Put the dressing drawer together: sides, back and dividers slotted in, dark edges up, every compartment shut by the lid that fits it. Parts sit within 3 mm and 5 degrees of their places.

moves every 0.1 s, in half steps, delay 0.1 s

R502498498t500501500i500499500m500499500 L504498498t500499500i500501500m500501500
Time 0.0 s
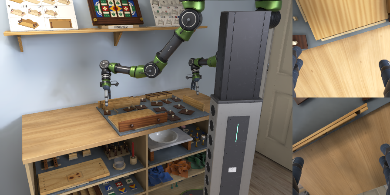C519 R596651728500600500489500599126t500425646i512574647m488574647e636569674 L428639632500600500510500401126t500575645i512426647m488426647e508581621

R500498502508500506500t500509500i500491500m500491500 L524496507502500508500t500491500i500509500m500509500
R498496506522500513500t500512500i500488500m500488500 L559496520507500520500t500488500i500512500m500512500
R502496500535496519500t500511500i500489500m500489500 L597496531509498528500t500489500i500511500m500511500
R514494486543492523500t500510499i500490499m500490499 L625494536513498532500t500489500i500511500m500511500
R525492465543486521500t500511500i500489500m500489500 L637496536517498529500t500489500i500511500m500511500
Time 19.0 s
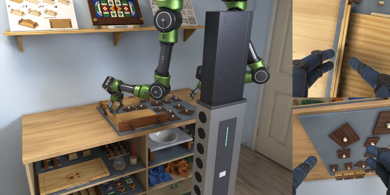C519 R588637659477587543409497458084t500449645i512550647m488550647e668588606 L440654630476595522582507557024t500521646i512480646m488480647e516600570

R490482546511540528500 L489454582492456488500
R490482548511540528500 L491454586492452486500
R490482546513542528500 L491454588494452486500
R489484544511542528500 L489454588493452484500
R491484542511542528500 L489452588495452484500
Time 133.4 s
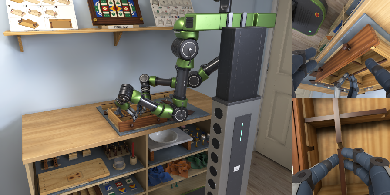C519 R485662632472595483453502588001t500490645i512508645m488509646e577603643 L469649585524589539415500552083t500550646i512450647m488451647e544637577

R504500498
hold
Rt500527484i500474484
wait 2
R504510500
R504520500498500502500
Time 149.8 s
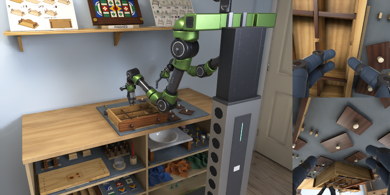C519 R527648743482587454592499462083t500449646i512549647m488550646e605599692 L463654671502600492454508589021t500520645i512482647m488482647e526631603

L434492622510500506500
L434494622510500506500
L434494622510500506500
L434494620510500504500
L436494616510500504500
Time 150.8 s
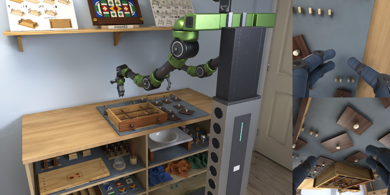C519 R527648743482587454592499462083t500449646i512549647m488550646e605600692 L437654717498600503454496589021t500520645i512482647m488482647e504603634

hold
hold
hold
hold
hold
hold
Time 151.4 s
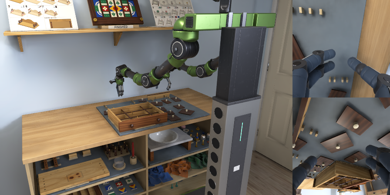C519 R527648743482587453592499462083t500449646i512549647m488550646e605600692 L437654718497600504454495589021t500520645i512482647m488482647e503602634

B500495500
B500486500
B500475501
B501465501
B501456500
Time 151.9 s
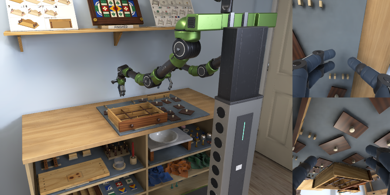C519 R534648747482587454593499462083t500449646i512549647m488550646e613600696 L444655722498600505454495589021t500520645i512482647m488482647e512603638

B501448500
B501441501
B501436501
L502498498 B501433501
B501430500
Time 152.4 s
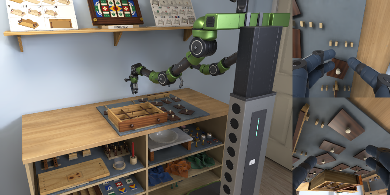C519 R562648762482587453593499462083t500449646i512549647m488550646e640600711 L471655737497600504454495589021t500520645i512482647m488482647e539603653

B501429501
B501430501
B501433501
B501437500
B500442500
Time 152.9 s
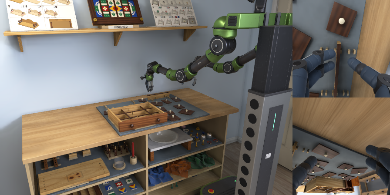C519 R593648780482586453593499462083t500449646i512549647m488550646e671600728 L503654754497600504454495589021t500520645i512482647m488482647e570602670

B500449500
B501457501
B501466501
B500475500
B500486500
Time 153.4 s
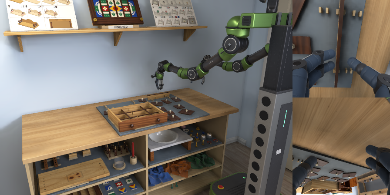C519 R613648790482586453593499462083t500449646i512549647m488550646e690600738 L522655765497600504454495589021t500520645i512482647m488482647e588602680

hold
hold
hold
hold
hold
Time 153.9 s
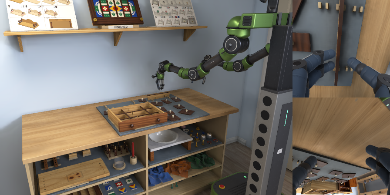C519 R612648790482587453593499463083t500449646i512549647m488550646e690600739 L521655764497600504454495588021t500520645i512482647m488482647e589602681

hold
L498530492
L489562484500498500500t500497501i500505500m500505500
L487580482t500496501i500506500m500506500
L494570488
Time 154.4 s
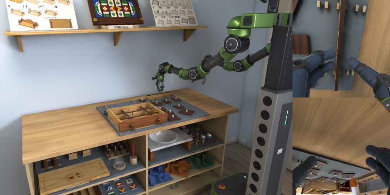C519 R612648790482587453593499463083t500449646i512549647m488550646e691600739 L521662763497600504453495588016t500518646i512485647m488485647e589602680

L500544494t500494500i500506500m500506500
Lt500494500i500506500m500506500
Lt500494500i500506500m500506500
Li500506499m500502499
Lt500487494i500510495m500510495
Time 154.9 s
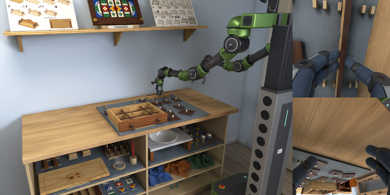C519 R612648790482587453593499463083t500449646i512549647m488550646e691600739 L520668762497600504453495588005t500513647i512490648m488490648e588602680

L502494498t500476486i500519490m500519490
R502498498 L502468500t500467478i500526485m500527485
L504440500500502500500t500469479i500526485
L506432498500506500500i500527485m500527485
L510446496500512500500
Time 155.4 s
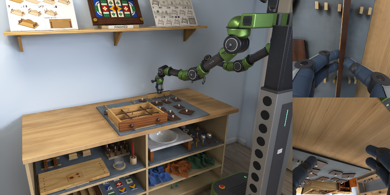C519 R612648790482587453593499463083t500449646i512549647m488550646e691600739 L520661762497600504455495589001t500509644i512491647m488491647e589603680

L516466491498522500500
L520476491498534498500
L524482489496544498500
L528482487496548498500
L530484487496550498500t500471482
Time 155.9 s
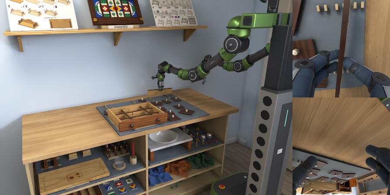C519 R612648790482587453593499463083t500449646i512549647m488550646e691600739 L524657760499600502479498598001t500509644i512491647m488491647e588604679

L530484487496552498500
L530484487496552500500
L530484487496552500500
L530484487496550500500
L530484487496550500500
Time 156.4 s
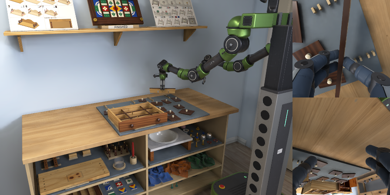C519 R612648790482587453593499463083t500449646i512549647m488550646e691600739 L529654758499600500512500599001t500509644i512491647m488491647e588604678

L530484487496550500500
L530484487494552500500
L532484487494552500500
L532486487494552502500i500528484m500528484
L532486487496550502500
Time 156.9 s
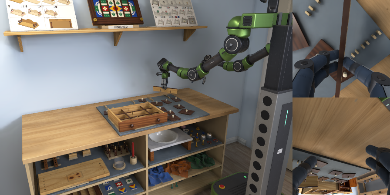C519 R612648790482587453593499463083t500449646i512549647m488550646e691600739 L535651756497600496550504587001t500509644i512491647m488491647e587603679

L530486487496550502500
L530488487496550502500
L530490487496550502500
L530492487496548502500
L530492487496546502500
